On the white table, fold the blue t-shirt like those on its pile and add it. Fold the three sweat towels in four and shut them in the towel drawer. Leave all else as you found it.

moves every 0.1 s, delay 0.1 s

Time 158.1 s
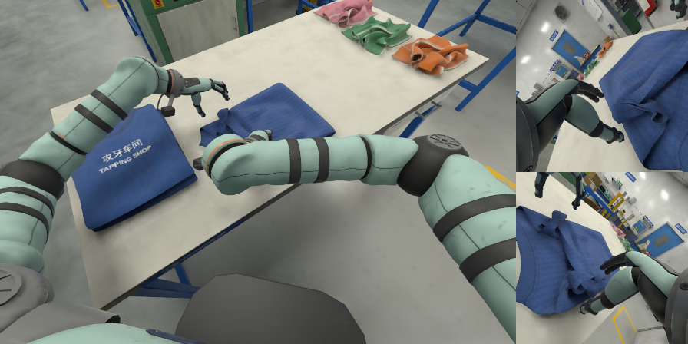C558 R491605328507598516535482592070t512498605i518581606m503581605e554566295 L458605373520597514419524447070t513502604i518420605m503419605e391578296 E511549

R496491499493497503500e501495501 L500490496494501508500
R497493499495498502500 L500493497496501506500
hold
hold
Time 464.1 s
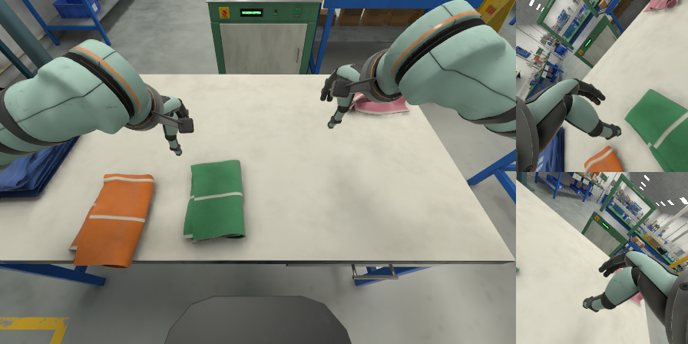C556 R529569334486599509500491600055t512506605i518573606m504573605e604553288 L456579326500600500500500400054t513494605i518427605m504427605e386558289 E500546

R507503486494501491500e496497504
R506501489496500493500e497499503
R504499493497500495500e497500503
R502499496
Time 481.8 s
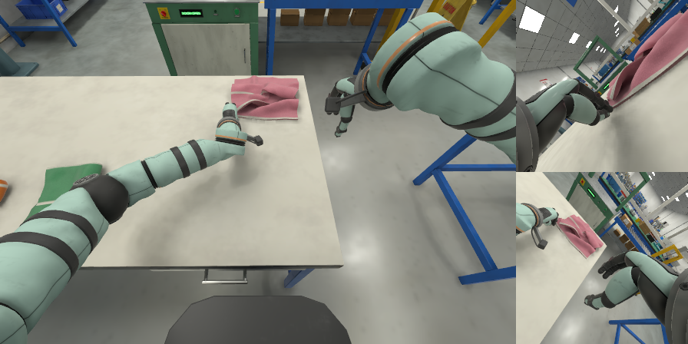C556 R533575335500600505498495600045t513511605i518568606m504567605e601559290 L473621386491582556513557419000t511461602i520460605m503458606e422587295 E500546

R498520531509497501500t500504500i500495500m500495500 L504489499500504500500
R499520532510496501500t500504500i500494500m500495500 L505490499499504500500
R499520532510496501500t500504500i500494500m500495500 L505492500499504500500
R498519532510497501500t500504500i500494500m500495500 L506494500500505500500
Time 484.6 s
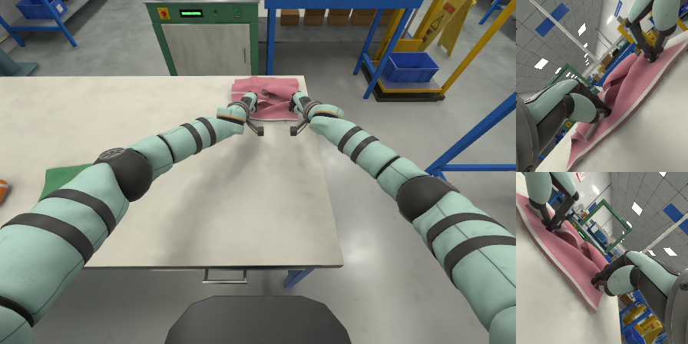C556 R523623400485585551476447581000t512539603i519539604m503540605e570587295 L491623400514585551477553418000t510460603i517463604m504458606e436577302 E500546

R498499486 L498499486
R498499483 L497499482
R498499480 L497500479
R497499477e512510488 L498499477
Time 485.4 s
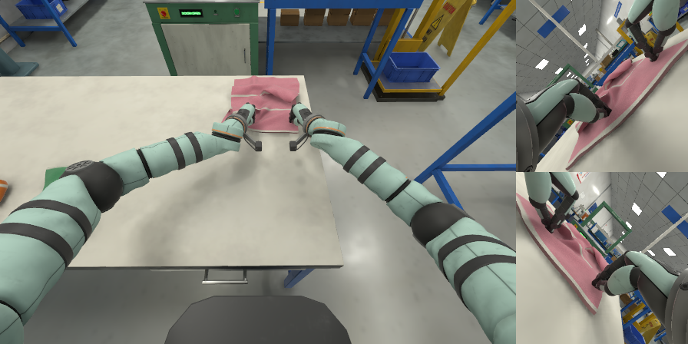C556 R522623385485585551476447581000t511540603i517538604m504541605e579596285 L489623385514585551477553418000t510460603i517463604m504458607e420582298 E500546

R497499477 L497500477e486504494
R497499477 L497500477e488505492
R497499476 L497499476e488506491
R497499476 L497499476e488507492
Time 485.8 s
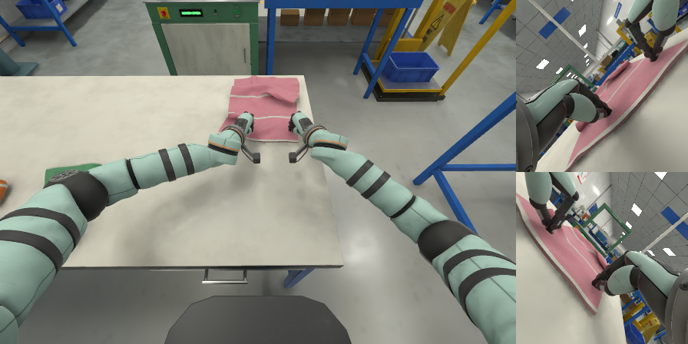C556 R521623375485585551476447581000t511540603i517538604m504541605e582601278 L488623375514585551477553418000t510460603i517463604m504458607e414584295 E500546

R497499477 L497500476e489507492
R497499478 L497500477
R497499477 L497499477
R497500477 L497499476
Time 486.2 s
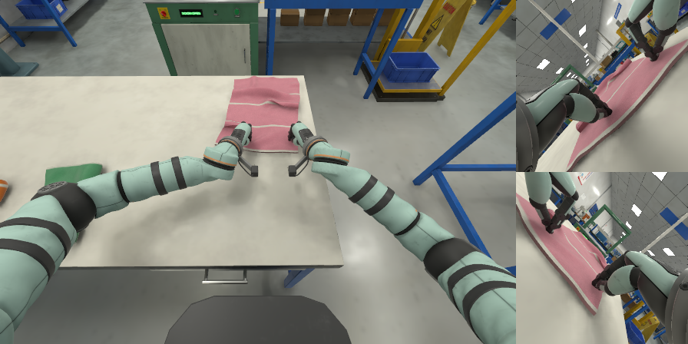C556 R520623365485585551476447581000t511540603i517538604m504541605e584605271 L487623365514585551477553418000t510460603i517463604m504458607e409587291 E500546

R497499477 L497500476
R497499477 L498500477
R497499477 L498499476e492504492
R498499477 L497499476
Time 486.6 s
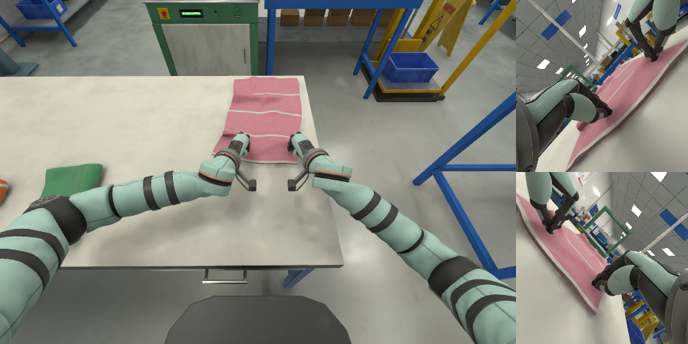C555 R518623355485585551476447581000t511540603i517538604m504541605e585609264 L486623355514585551477553418000t510460603i517463604m504458607e405591286 E500546

R498500478e504504487 L497500477
R497500478 L497500477
R497499479 L498499478
R498499481 L498499480
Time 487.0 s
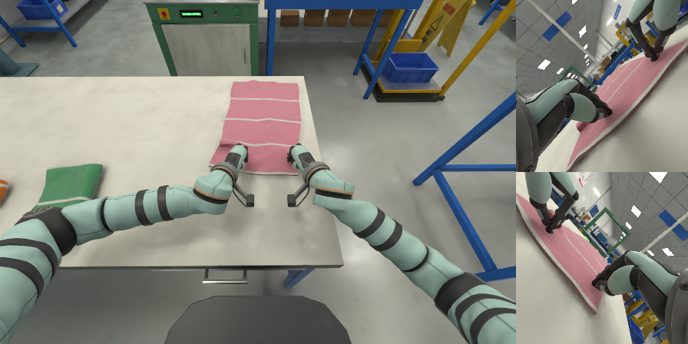C555 R517623345485585551476447581000t511540603i517538604m504541605e587611258 L484623345514585551477553418000t510460603i517463604m504458607e401594282 E500546

R498500485 L498500484
R498499489 L498500489
R499499494 L499499494e498499500
hold
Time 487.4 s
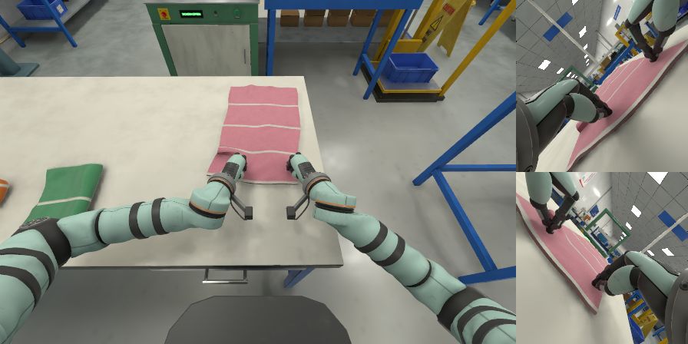C555 R516623339485585551476447581000t511540603i517538604m504541605e587614253 L484623339514585551477553418000t510460603i517463604m504458607e400596278 E500546

hold
hold
hold
B494502500
B483506500
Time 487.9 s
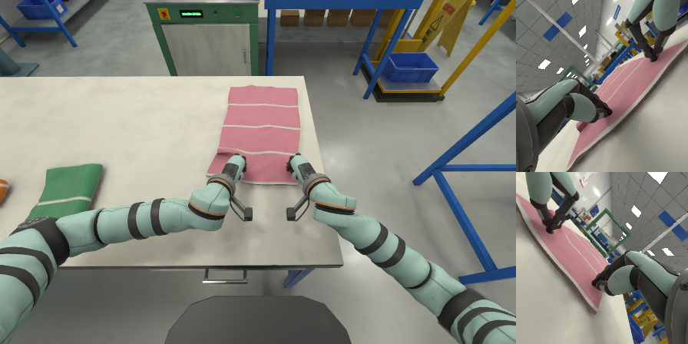C555 R516623338485585551476447581000t511540603i517538604m504541605e587614253 L484623338514585551477553418000t510460603i517463604m504458607e399596279 E500546

B472511500
B461515501
L497499496 B452518501
B447521501
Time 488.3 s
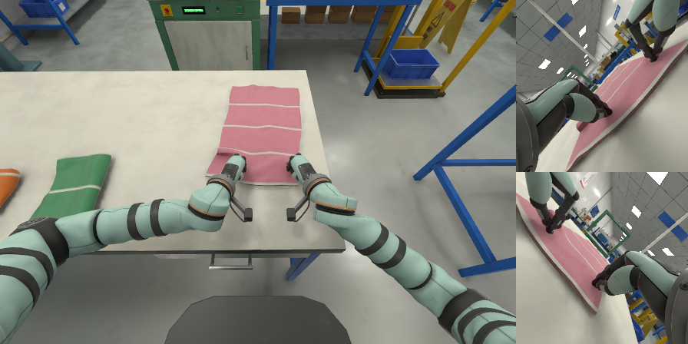C556 R516623337485585551476447582000t511541602i517539604m503541605e586613251 L483623337514585551477553418000t510459603i517463604m504457607e399596277 E500546

B445522501
B445521500
B448520500
B453518501
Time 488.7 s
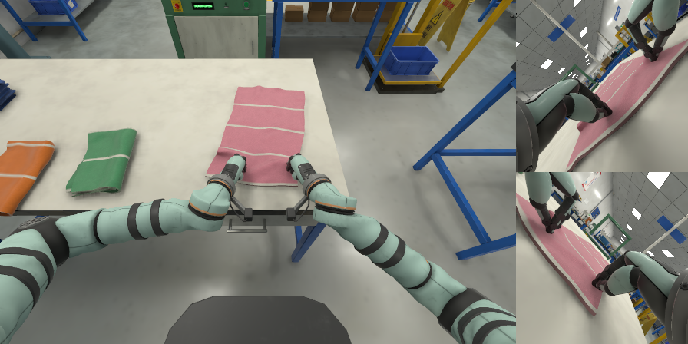C555 R517623338485585551476447581000t511541602i517539604m504541605e587614253 L484623338514585551478553418000t510459603i517463604m504457607e400596279 E500546

B461515501
B472511500
B485506500
hold
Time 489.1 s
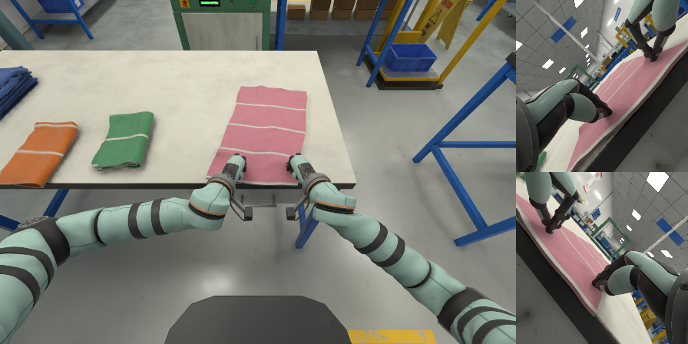C555 R517623339485585551476447581000t511540602i517539604m504541605e587614255 L484623339514585551478553418000t510460603i517463604m504457607e400596281 E500546

hold
hold
hold
hold
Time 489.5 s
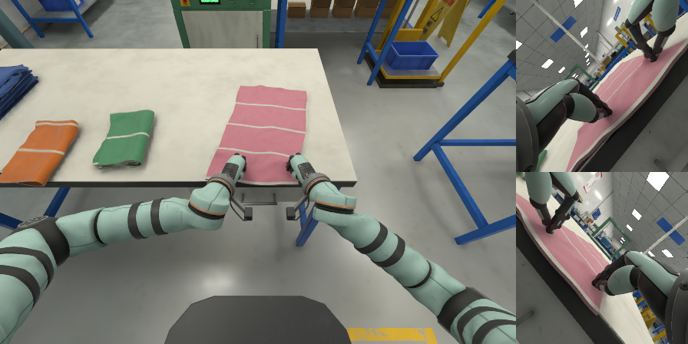C555 R516623338485585550476447582000t511540602i517538604m504541605e586613253 L483623338514585551477553418000t510460603i517463603m504457607e399596278 E500546

hold
hold
R500499498500499500500 L500499497500499500500
R500499496 L500499494
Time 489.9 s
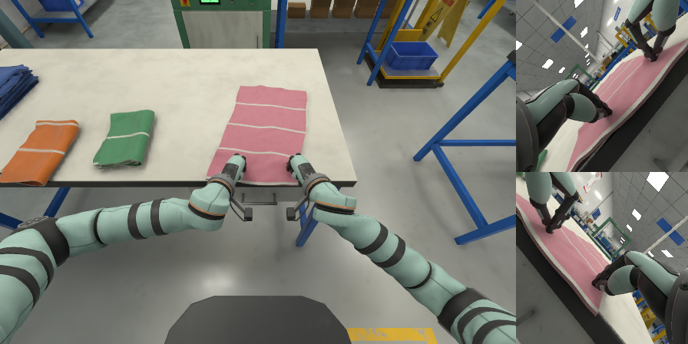C555 R516623338485585551476447581000t511540602i517538604m504541605e587614253 L484623338514585551477553418000t510460603i517463603m504457607e399596279 E500546

R500499494500498500500 L500499491500498500500
R500499492500496500500 L500499489500496500500
R500499492500496500500 L500499488500496500500
R500499493500497500500 L501499488500497500500
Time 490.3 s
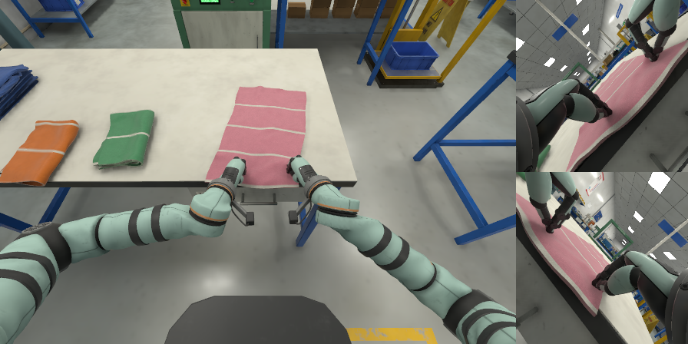C555 R516623336483585550473447581000t511540602i517539604m504541605e589613252 L483623335512585551481553417000t510460603i517463604m504457607e400599276 E500546

R500499494500497500500 L500500490500497500500
R500499495 L500500493
R500499497500499500500 L501500496500499500500
hold
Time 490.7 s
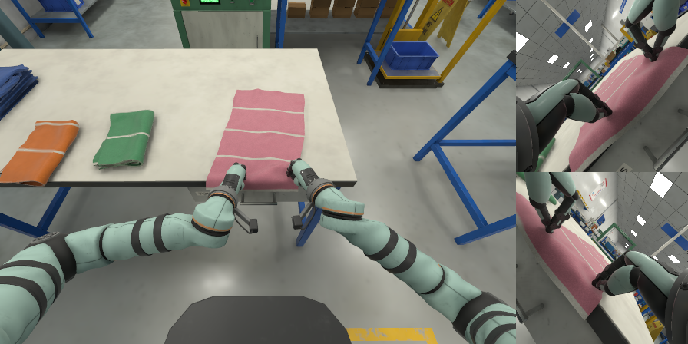C555 R516623334481585549470447579000t511540602i517539604m504541605e591612251 L483623331510585552484553417000t510459603i517463604m504457607e402602273 E500546

hold
hold
R500495499501501500500 L499495499
R500491499501502500500 L499491499501499500500e499497503
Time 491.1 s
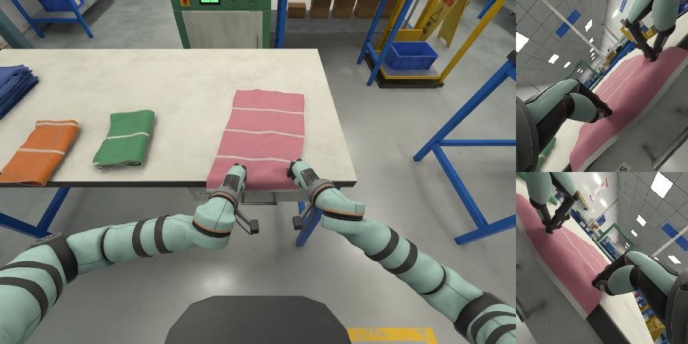C555 R516623334481585549469447579000t511540602i517538604m504541605e592612251 L484623331510585552484553417000t510459603i517463604m504457607e402603273 E500546

R500490499501502501500 L499489499
R500490498501502501500 L499490498501499500500
R499493498 L499493498
hold
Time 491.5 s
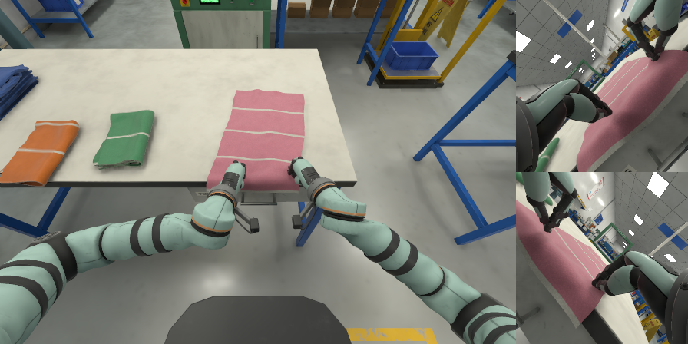C555 R517620333482584551472446579000t511540602i517538604m504541605e590612250 L483620330509584553485554417000t510460603i517463603m504457607e402602274 E500546

R500498500 Lt503499500i500499501m499503498
hold
Ri499492496m500495497 Lt503501501i501497501m499502498
Rt502507496i500496498m500497498 Lt502503501i502496502m500501499
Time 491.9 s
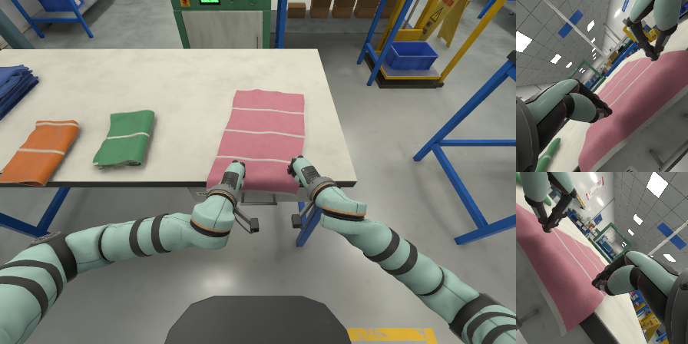C555 R516619333482584551472446579000t511540602i517538604m504541605e590613251 L483619330509584553485554417000t510460603i517463604m503457607e402602274 E500546

R500498496501501500500t502500499i502502501m500503500 L498498498502499500500t502508502i502491503m500496500
R500496494503503500500t501484501i502516503m499515502 L496496496t502519501i502482503m500489500
R500495491504504501500t501477502i504525502m499521502 L494495493503498499500t501526501i502476502m499481499
R500495489504505501500t500473502i503523502m499521501 L492495492505497499500t501523500i500481500m500480500
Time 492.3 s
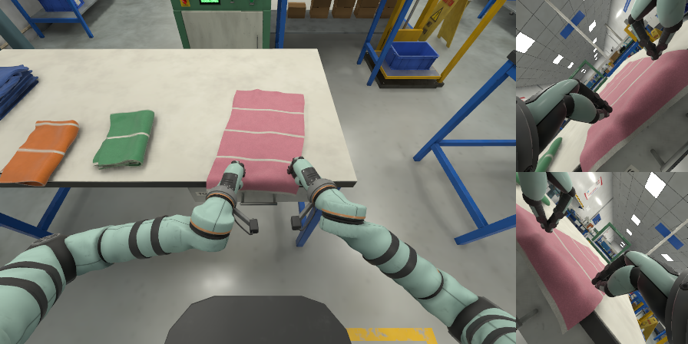C555 R517619332483583553474444579000t511539602i519542605m503545605e589614249 L482619330509583555486555418000t510465604i519455606m503453607e402603273 E500546

R500496487505506501500i500516499m501513499 L490496490505497500500i499486498m500488499
R500497486506506501500t500490500e490509481 L489496489505497499500t501506500m501494499
R500498486506507501500t501496500e490508481 L488497489506496499500i499496499
R499498486505507501500i499501499e487508479 L488498489506496500500
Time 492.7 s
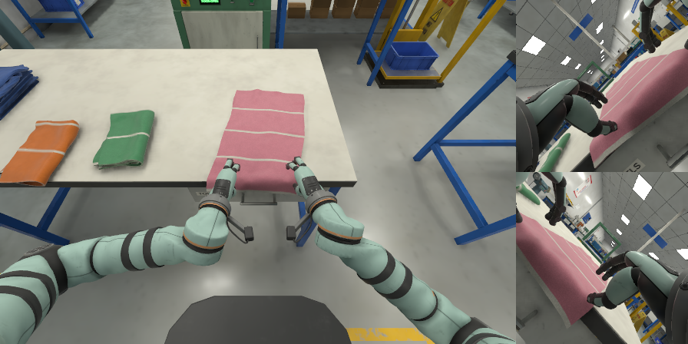C555 R517617327486578560482438576039t511514604i520566606m503565606e585618240 L478617326507579561491561422039t511486604i519435606m503435606e399605268 E500546

R500498485505507501500t501500500i499500500e487507478 L488499488506496500500t501500500i499500499
R500500485506507501500 L488500487506496499500
R499503486506507501500t501501501i499499500 L488502487506496499500m500501500
R500506487506507501500 L488505487507497500500e492500488
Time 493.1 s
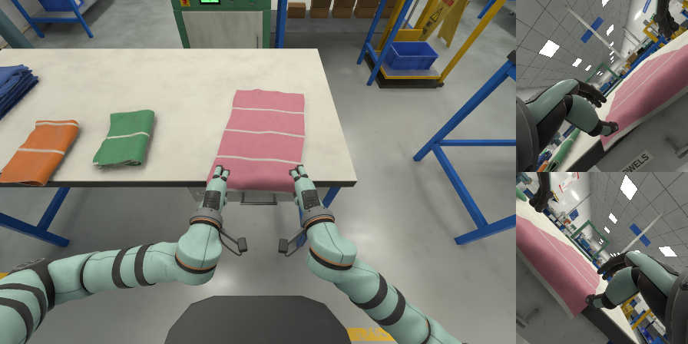C555 R517617321492572569492431572041t512512604i518566606m503566606e578621228 L472617321504572569497569428040t512487604i518434605m503434605e395607260 E500546

R500509487506506500500 L489510488506497500500e492500489
R499512488506505500500 L490512489505497500500
R499511491504504500500 L491510491504498500500
R500508494503503500500 L494508493503499500500
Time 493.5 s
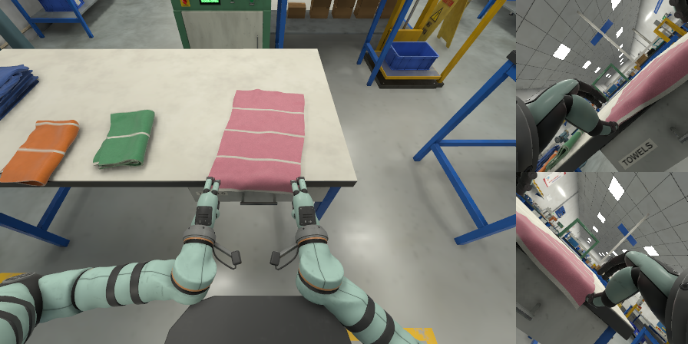C555 R517621316498566575498425566040t512513605i518566606m503566606e576622221 L467621316501566575499575434040t513487604i518434605m503435605e393607256 E500546

R500504496 L497504495
hold
hold
R501500499502500500500t500498500i500502500m500502500 L500500500501499500500
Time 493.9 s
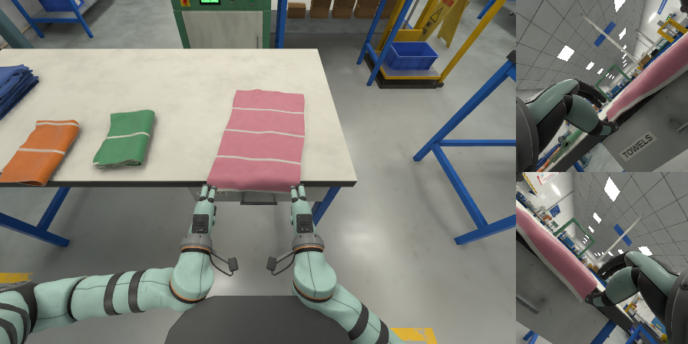C555 R517623315500564576500424564040t512513605i518566606m503566606e574622219 L466623315501564576500576436040t513487604i518434605m503435605e392607254 E500546

R500502499504500500500t500493500i500507500m500507500 L500500501503499500500
R500505499506500500500t500488500i500512500m500512500 L499501500504500500500
R500506499507500500500 L499501500504500500500
R499507500508500500500 L499502502505500500500
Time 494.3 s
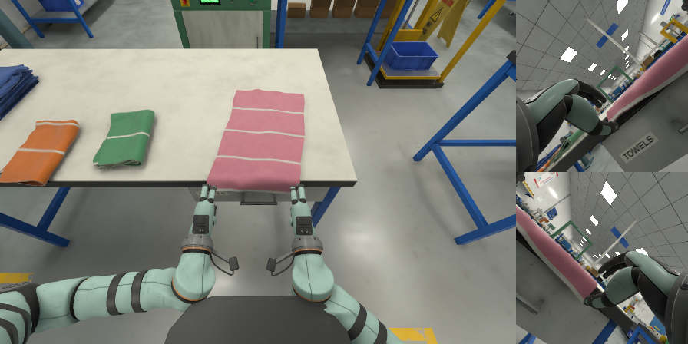C555 R517625315500560580500420560052t512508605i518572606m503572606e575622218 L465624315500562579500579438040t513487604i518434605m503435605e392607253 E500546

R499507500510500500500 L499502502506500500500
R499507500510500500500 L498502502506500500500
R500506500510500500500 L499502502505500500500
R500505500510500500500 L499502503505500501500
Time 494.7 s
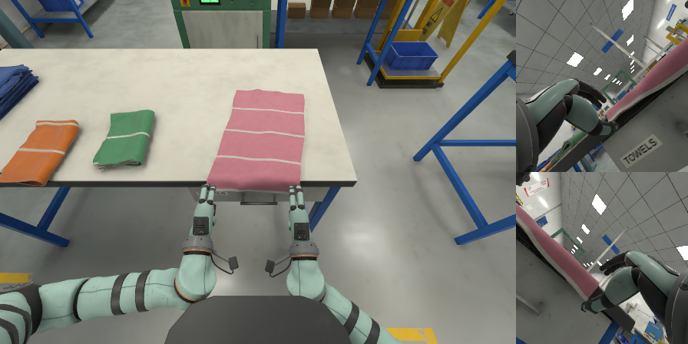C555 R516628315500548588500412548064t512501605i518578606m503578606e575622220 L464625316500555584501584445040t513487604i518434605m503435605e392608253 E500546

R499505500510500500500 L499501503506500500500
R499503500510500500500 L500501503506500500500
R500502501509500500500 L500501503506500500500
R501502502509500500500 L500500503506500500500e502499506
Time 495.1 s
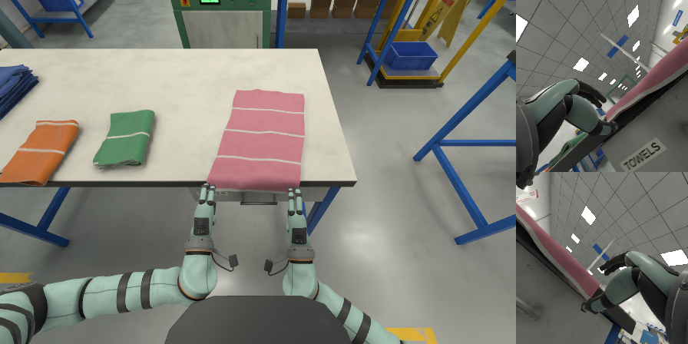C555 R516630316500534594500406534064t512501605i518578606m503578606e575622223 L464626318500547588500588453040t513487604i518434605m503435605e393608253 E500546

R500501502510500500500 L500500504506500500500
R500501502510500500500 L500500504505500500500
R500501503510500500500 L500500504505500500500
R500501505509500500500 L500500506506500500500
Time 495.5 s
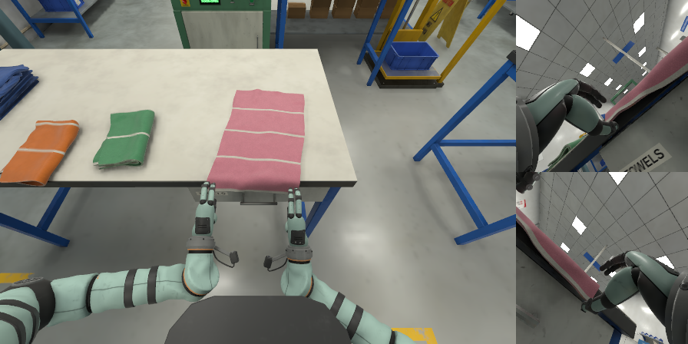C555 R516631317500519598500402519064t512501605i518578606m503578606e573623227 L464627320500539592500592461040t513487604i518434605m503435605e395608255 E500546

R501500507509500500500 L500500507505500500500
R501499512507500500500 L500498510504500500500
R500499515504500500500 L501497512
R500499515502500500500 L501498511501500500500
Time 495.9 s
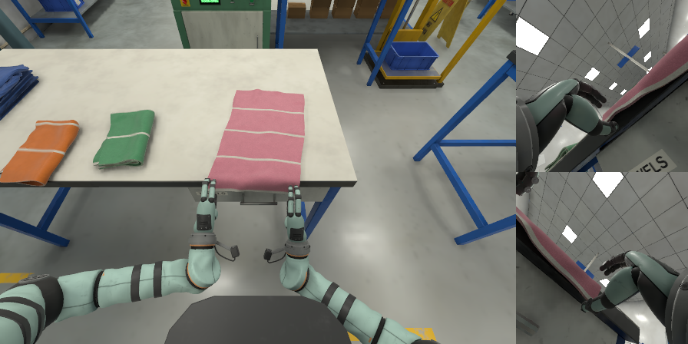C555 R516631321500506600500400506064t512501605i518578606m503578606e570623233 L464627324500532595500595468040t513487604i518434605m503435605e397609257 E500546

R500498512501500500500 L500498508
R501498506 L500498504
hold
L500498499
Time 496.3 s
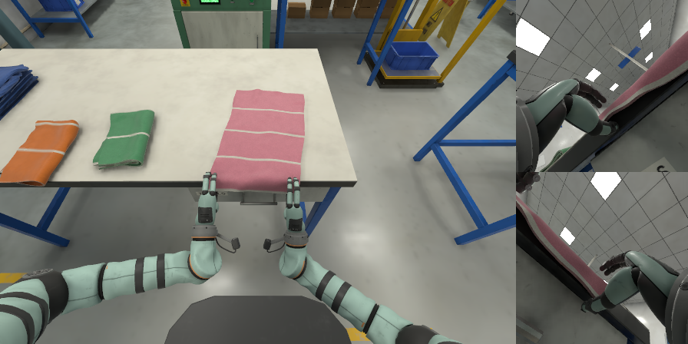C555 R516631326500503600500400503064t512501605i518578606m503578606e568623237 L464627328500531595500595469040t513487604i518434605m503435605e398609258 E500546

R500499499
Rt500501500i500498500m500498500
R500497499t500507500i500493500m500492500 L500498499
R500496498t500510500i500489500m500489500 L500497499
R500496495t500510500i500490500m500490500 L500496498
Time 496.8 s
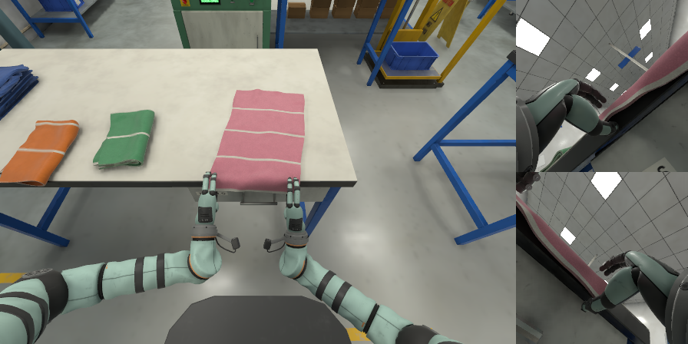C555 R516630326500504600500400504057t512504605i518574606m503574606e568623237 L464626328500531595500595469040t513487604i518434605m503435605e397609259 E500546

R501495493t500503500i500496500 L501496498
R501496492t500502500i500497500 L501496499
R500496492t500499500 L500496499
R500495493t501505499i500496499m500498499 L500496499
